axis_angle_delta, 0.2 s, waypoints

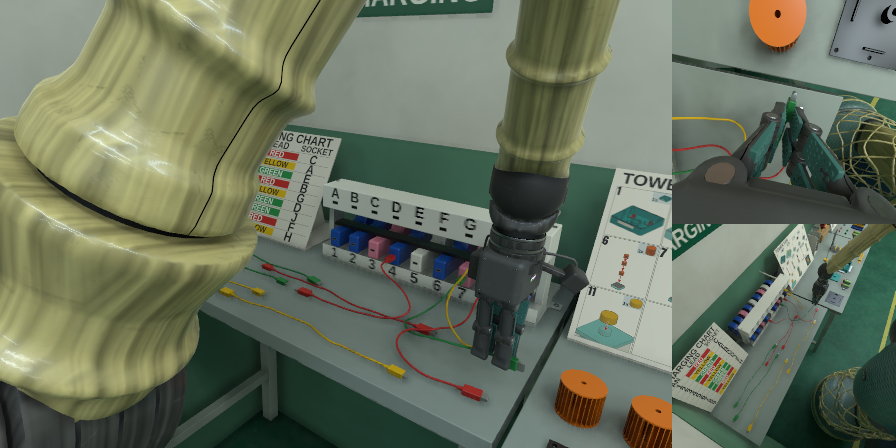R 520 -430 69, 1 3 -100, -96 26 0, 8. Base. Camera -48 -472 435, 84 42 -34, 46 -89 2

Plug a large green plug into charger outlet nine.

position: -1.8 -0.8 2.6; rotation: 0.00 0.00 -1.00 12.4; gripper: 0.6
